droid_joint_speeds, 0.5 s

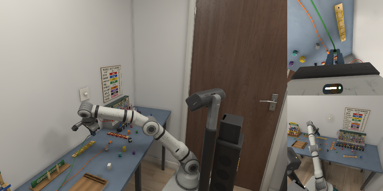R joints -46 37 39 -28 102 -52, 564 381 139, 33 -31 -89, 94 9 32, 10. Torso joints 148. Base. Camera -205 836 622, 59 -76 -27, -79 -61 -1

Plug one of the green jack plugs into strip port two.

[0.34, -0.30, 0.20, 0.26, -0.28, 0.32, 1.00, 0.000, 0.000, 0.000, 0.000]
